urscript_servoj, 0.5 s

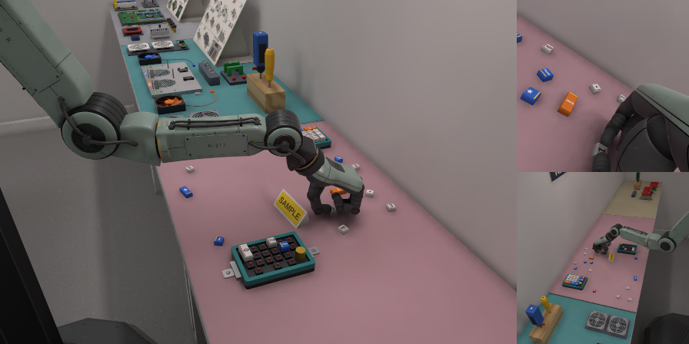R joints -10 21 72 6 -54 -9, 712 153 4, 3 1 -100, 95 30 4, 3, tips 22 39 129, 24 70 131, 8 52 87, -13 48 78. Torso joints 764. Base. Camera 647 -620 603, -12 83 -54, 99 14 0
servoj([-0.1824, 0.3611, 1.2525, 0.1005, -0.9386, -0.1572])
rq_move(248)
set_thumb([0.022, 0.039, 0.129])
set_index([0.024, 0.070, 0.131])
set_middle([0.008, 0.052, 0.087])
set_ring([-0.013, 0.048, 0.078])
set_torso([0.764])
set_base([0.000, 0.000, 0.0000])

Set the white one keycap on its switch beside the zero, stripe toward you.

servoj([-0.1909, 0.3090, 1.4183, 0.0059, -1.0447, -0.0067])
rq_move(254)
set_thumb([0.023, 0.045, 0.126])
set_index([0.025, 0.064, 0.128])
set_middle([0.008, 0.052, 0.079])
set_ring([-0.013, 0.049, 0.072])
set_base([0.000, 0.000, -0.0002])
